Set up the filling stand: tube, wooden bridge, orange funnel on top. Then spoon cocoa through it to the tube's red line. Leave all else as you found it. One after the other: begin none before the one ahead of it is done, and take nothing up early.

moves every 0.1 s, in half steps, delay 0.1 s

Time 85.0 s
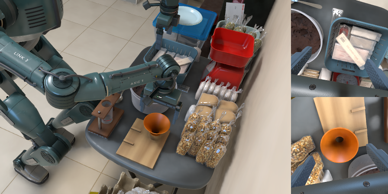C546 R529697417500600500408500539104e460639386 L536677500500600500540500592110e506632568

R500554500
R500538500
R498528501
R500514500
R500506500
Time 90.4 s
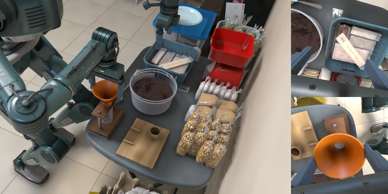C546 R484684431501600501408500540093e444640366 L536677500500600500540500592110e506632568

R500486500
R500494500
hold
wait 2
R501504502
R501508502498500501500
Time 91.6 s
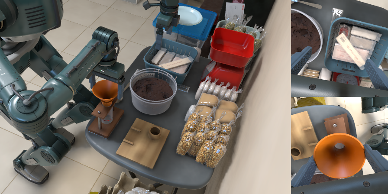C546 R484684431501600500408501540093e445640367 L536677500500600500540500592110e506632568

hold
hold
hold
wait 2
R500492500
R500484500
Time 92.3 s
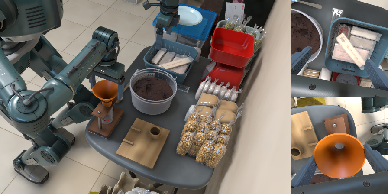C546 R484684431500600500408500540093e445640367 L536677501500600500540500592110e506632568

R500486500
R500494500
hold
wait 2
R500504500
R502508499
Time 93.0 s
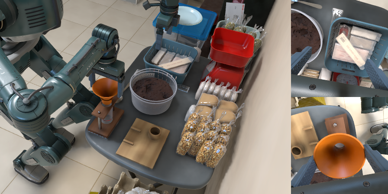C546 R484682431500600500408501540093e445639367 L536677500500600500540500592110e506632568

R502512499
R500512500
R500512500
R500512500
R500500500
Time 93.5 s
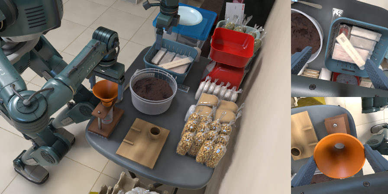C546 R484685431501600500408501540093e445640367 L536677500500600500540500592110e506632568

hold
hold
hold
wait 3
R499498498
R497496497
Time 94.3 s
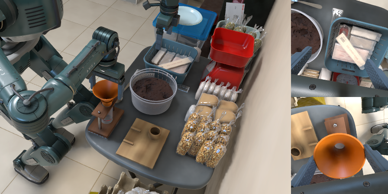C546 R484685431500600500408501540093e445640367 L536677501500600500540500592110e506632568

R497498497
R499504498
R500508500
R500508500
R500508500
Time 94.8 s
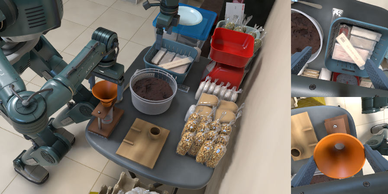C546 R484685430500600500408501540093e444641367 L536677500500600500540500592110e506632568

R500510500
R500512500
R500512500
R500512500
R500512500
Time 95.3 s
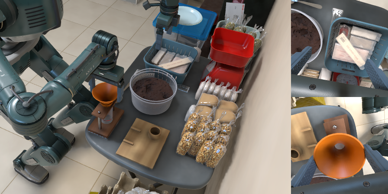C546 R484688430500600500408501540093e444642367 L536677500500600500540500592110e506632568

R500510500
R500510500
R500510500
R500508500
R500500500
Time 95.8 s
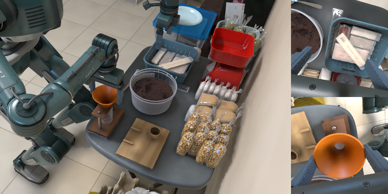C546 R483690430501600500408501540093e443643367 L536677501500600500540500592110e506632568

hold
hold
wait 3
R500500500500500500517
hold
hold
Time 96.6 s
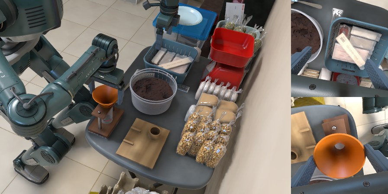C546 R483690430500600500408500540102e443643367 L536677500500600500540500592110e506632568

hold
hold
hold
R500484500 L495502498499506498500
R499468498502500499500 L489506494500514496493
R492458492507504495500 L479510491500522496500
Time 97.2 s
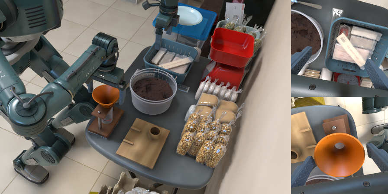C546 R483688430500600500408501540110e443643367 L535677500501600500543500590110e506632568

R481462486511512491500 L473512487501530493488
R472480479516518487500 L469514487501534491500
R468500474519520483500 L466514486501536491495
R464508470520522481500 L468514485501538491500
R464508470520522481500 L467514483500538489494
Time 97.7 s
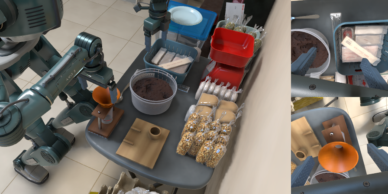C546 R478683425512599512414504552110e432642358 L527681497508600500566495575092e505633569

R465514473520522481500 L465516484500538489500
R468520474520522481500 L465516484501538491494
R469528476520522481500 L467514483501538491500
R472536479520524481500 L467514483501538491494
R473546483521522483500 L465516484501538491500
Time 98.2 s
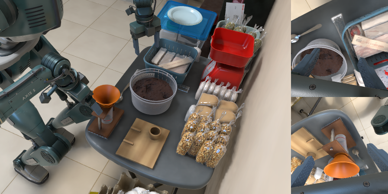C546 R469688419533591525428507569110e404643349 L519685493516599496587488548075e505635569

R477554486520522481500 L465516484501536491495
R478558488520522481500 L467514483500536489500
R478558488520522481500 L466514481500538489494
R479556487520520481500 L465514482501538491500
R482550488517518482500 L465516484501538491494e502504495
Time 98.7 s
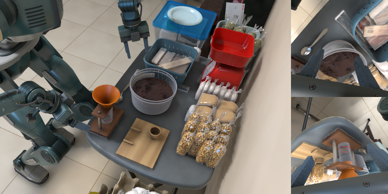C546 R463702415553578532445503584110e380641349 L510688488523597490597479516063e505638568

R486536493513514488500 L465518484501538491500e503504492
R490524496510508492500 L466520481501536491495
R495512498505504496500 L466530481501536491500
L466538481501538491494
L471546482501536491500
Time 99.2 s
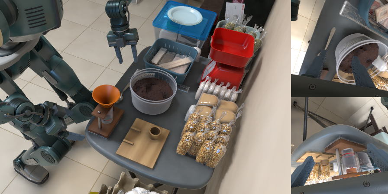C546 R460710413563571533453500588110e373640350 L501695483526595482594471483047e505640566

L473550483501532491500
L479542487500524494500
L488528492500516496500
L494514496
hold
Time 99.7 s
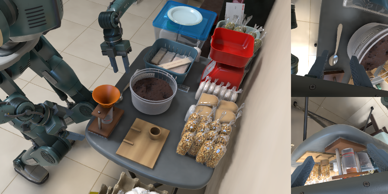C546 R460709413562571533453500588110e373641350 L496705480527594477586466462046e505646563

L500500500500500500500
hold
L501502502
L503512507
L505526511500498500489
L507544501
L508556488500500500481
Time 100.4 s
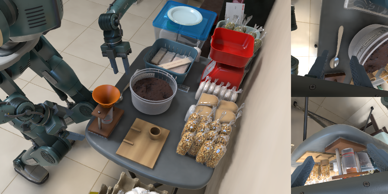C546 R460709413562571533453500588110e373641350 L496708481527594477586466462044e503647564

L511558478500500500500
L511550474500500500496
L508538477
L505528485
L503522490
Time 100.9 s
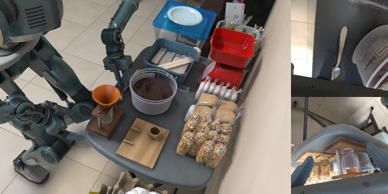C546 R460709413562571533453500588110e373641350 L499721476527594477586466462022e503654559

L501518493e503504490
L500510496
L501502497498500501497
L501502497498500501478
hold
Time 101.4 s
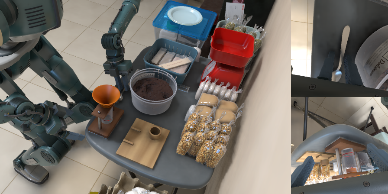C546 R460709413562571533453500588110e373640350 L499724475527594477586466462019e503655557

hold
hold
hold
hold
L496490491
L493476483502500499500
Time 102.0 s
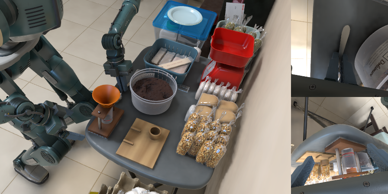C546 R460709413562571533453500588110e373640350 L499724475527594477586466462006e503655557

L492452482506500498500
L497432486509502496500
L500414494511504495500
L503402497516504496500
L512400502522506495500e534448458
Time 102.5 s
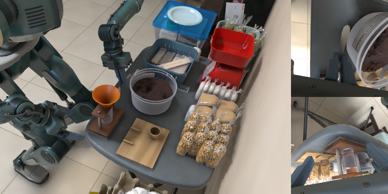C546 R460709413562571533453500588110e373640350 L498708471529594483585466458006e508652551

L525406503526508494500
L544428506529508490500
L558454509532508489500
L567476511535508490500e516460470
L571488510535508490500e516450470
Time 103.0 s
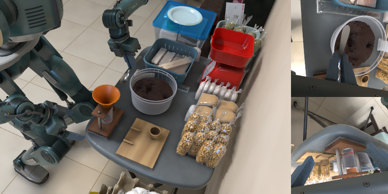C546 R460709413562571533453500588110e373641350 L508689473535594504579473445006e515640541

L570492508535508490500e514448466
L570494508534510488500e512444461
L570494508532510489500e508448462
L570492508532508489500e506450461
L567492505531508492500e502462458
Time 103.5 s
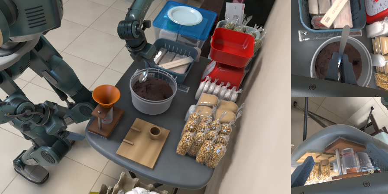C546 R460709413562571533453500588110e373641350 L526687475544585529572485432006e518626531

L559496502529508490500
L542498502521506493500
L527498502513504495500e499488481
L513498501506502498500e499488487
hold
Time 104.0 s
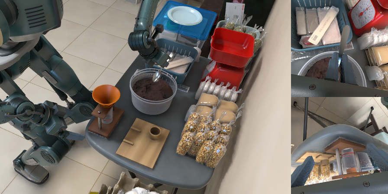C546 R460709413562571533453500588110e373640350 L538686476551575542568495427006e518620523

hold
hold
L497516497500502500500
L494534492
L488552486500502500500
L483558481
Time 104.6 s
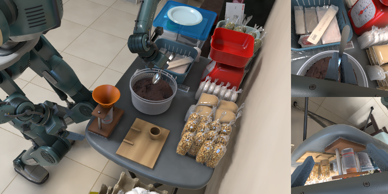C546 R460709413562571533453500588110e373640351 L538690475551575542567496426006e518622521

L482554482496500502500
L482546482495500504500
L482540482493500505500
L482538482493500505500
L482536482494500507500
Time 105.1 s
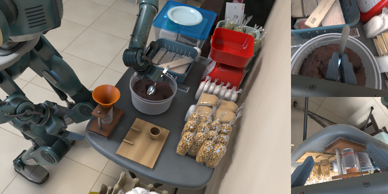C546 R460709413562571533453500588110e373640351 L533703470549577540567495426006e517630516

L482530483492502508500
L483520485489502511500
L487508488485500515500e504496520
L492496492481500521500
L499484498476500525500
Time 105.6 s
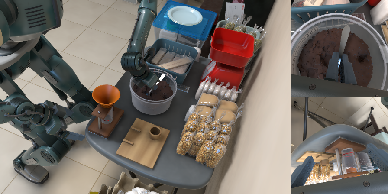C546 R460709413562571533453500588110e373640350 L529709466543584532567494426006e516633516

L501476502475500528500
L503472501473500528500
L503470501475500528500
L503468503474500526500
L502466504474500526500
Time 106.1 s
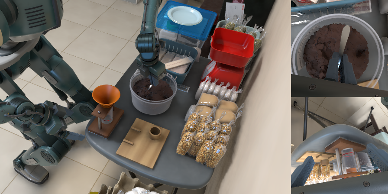C546 R460709413563571533453500588110e373640350 L529703466521597511569494428006e517630532

L501470502478500524500
L500478500483500518500
L500486500489500511500
L500492500493500505500
L500498500
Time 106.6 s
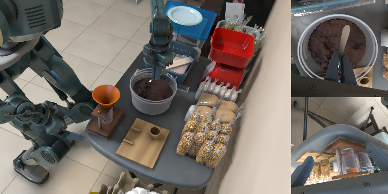C546 R460709413562571533453500588110e373640350 L529697466503600493570493429006e516630542

hold
hold
hold
L491488493
L476476484500502500500
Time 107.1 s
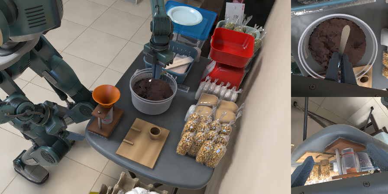C546 R460709413562571533453500588110e373640350 L529696466503600492570492429006e516630543

L458456472500506500500
L445446462502508499500e508472466
L435440451500508496500e509468453
L430444445501510491500e508466440
L428458441501512480500
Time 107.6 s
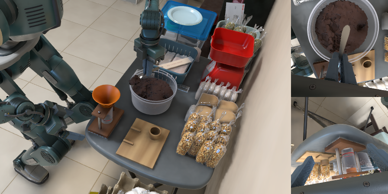C546 R460709413562571533453500588110e373640351 L518685458504600492566492426006e517625537

L434470439499514472500
L440484443500514468500
L451490449497514467500
L468494465494516466500
L487494484491516467500
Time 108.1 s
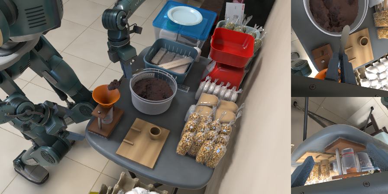C546 R460709413562571533453500588110e373640350 L502678443527596490553477419006e517618516

L496494491492516469500
L499492492492518469500
L496492491491518467500
L497494493491518467500
L496494491491516467500
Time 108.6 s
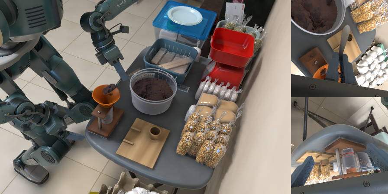C546 R460709413562571533453500588110e373640350 L500676440551583477530458415006e516615510

L495494493491516467500
L493494494491518467500
L493494494493518468500
L492494492492516469500e489488468
L491494493491516467500e487492464
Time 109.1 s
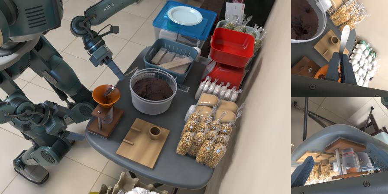C546 R460709413562571533453500588110e373640350 L498675438568563462502446416006e514614504

L489496494492516469500
L491498495493514473500
L494498496493512479500
L495498498497508486500
hold
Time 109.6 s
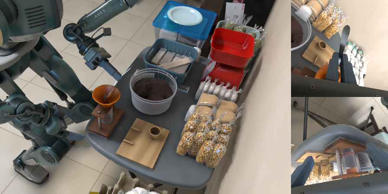C546 R460709413562571533453500588110e373640350 L496674436576541449477443421006e511613495

hold
L500500500500500500500
hold
hold
hold
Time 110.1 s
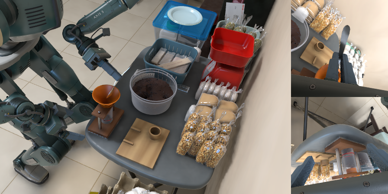C546 R460709413562571533453500588110e373640350 L496673436576538447474443422006e510613495

L506494508502496504500
L511484517505490507500
L520472527509482511500
L525466535514478514500
L534474540515472515500
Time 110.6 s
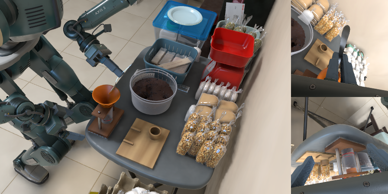C546 R460709413562571533453500588110e373640350 L498670439577544454482445418006e512611498

L541486542515470515500
L547500541518470517500e510490539
L549508540518470517500e504476531
L550512542517468515500e502470525
L549516545515468515500e502484525
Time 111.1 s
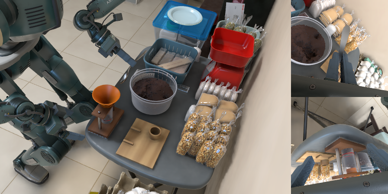C546 R460709413562571533453500588110e373640350 L508668450578560482512458410006e514606509

L548524549517468515500
L548532554517470515500
L548542560517470515500
L548548565517470515500
L549550566517470515500
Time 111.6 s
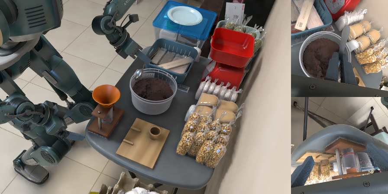C546 R460709413562571533453500588110e373640350 L521675464570571513542475413006e516607517

L546552565517470515500
L541556559515472515500
L530560546512478513500
L510562520508486508500
L491562495e500532474
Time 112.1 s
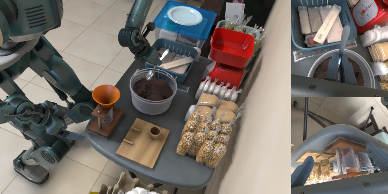C546 R460709413562571533453500588110e373640350 L532689479553575539565493424006e518615523

L483554481499500503500
L482544482497500503500
L482540482495500504500
L482538482493500505500
L481536480492500506500e497532493
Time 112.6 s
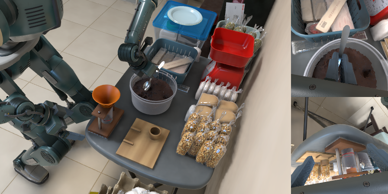C546 R460709413562571533453500588110e373640350 L529703477549577540567496426006e517623517

L482530482490500508500e498528501
L483520485489502511500
L488508487486502514500
L493494494481500521500
L497484499476500525500
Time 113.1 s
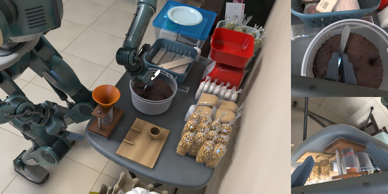C546 R460709413562571533453500588110e373641350 L524709472543584533567494426006e517629518

L501474502473500528500
L503470501473500528500
L503468501475500528500
L503468501474500526500
L501468502474500526500
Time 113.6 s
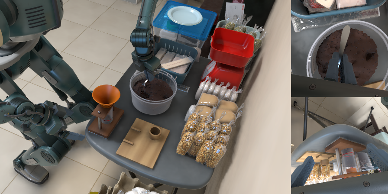C546 R460709413563571533453500588110e373640350 L524703472521597511569494428006e517625536

L501472502477500523500
L501480502483500518500
L502486499489500511500
L500494500494500507500
L500498500
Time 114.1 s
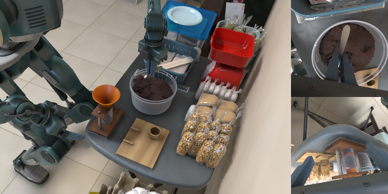C546 R460709413562571533453500588110e373640350 L525696472503600493570493429006e515625548

hold
hold
hold
L491490489
L483476475500502500500
